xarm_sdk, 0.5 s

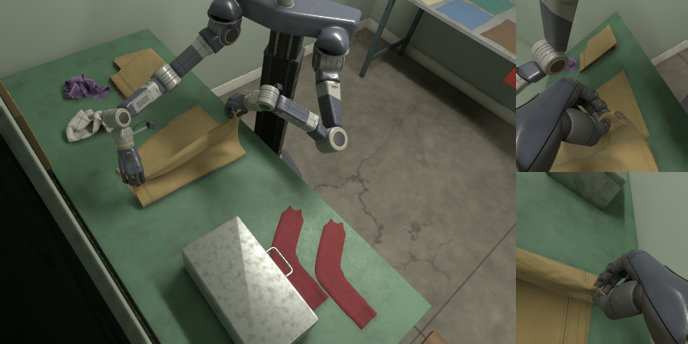R 665 -286 892, 0 0 -100, 72 69 0, 2, tips 16 41 122, 21 59 125, 4 58 125, -13 54 122, -28 55 109. L 307 -52 999, -5 -12 -99, 37 92 -13, 0, tips 16 -45 122, 22 -58 125, 4 -58 125, -12 -54 122, -27 -55 109. Base. Camera 1284 289 2041, -58 -13 -80, -35 93 10
right.set_servo_cartesian([665.3, -285.7, 891.6, -180.0, -0.2, 134.0])
right.set_gripper_position(18)
right.move_thumb(16.2, 41.3, 122.4)
right.move_index(21.0, 58.9, 125.4)
right.move_middle(4.2, 57.6, 124.9)
right.move_ring(-12.6, 53.5, 122.0)
right.move_little(-27.9, 54.6, 109.3)
left.set_servo_cartesian([306.5, -51.9, 999.4, -172.6, -0.1, 158.1])
left.set_gripper_position(0)
left.move_thumb(16.4, -44.7, 121.6)
left.move_index(22.0, -58.3, 124.8)
left.move_middle(4.1, -58.5, 124.6)
left.move_ring(-12.3, -53.9, 122.0)
left.move_little(-27.5, -55.3, 109.5)
base.move(0.0, 0.0, 0.0)

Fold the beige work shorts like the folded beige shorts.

right.set_servo_cartesian([666.1, -286.1, 891.1, -179.9, 0.0, 134.0])
right.set_gripper_position(4)
right.move_thumb(18.2, 64.7, 111.2)
right.move_index(20.5, 42.7, 119.1)
right.move_middle(4.5, 50.5, 121.7)
right.move_ring(-12.5, 52.7, 121.7)
right.move_little(-27.9, 54.5, 109.3)
left.set_servo_cartesian([306.4, -52.0, 999.4, -172.6, -0.1, 158.1])
left.move_thumb(18.7, -64.3, 111.5)
left.move_index(20.3, -43.8, 118.8)
left.move_middle(3.9, -51.1, 121.5)
left.move_ring(-12.3, -53.8, 122.0)
left.move_little(-27.4, -55.3, 109.5)
base.move(-39.6, -72.0, 0.0)
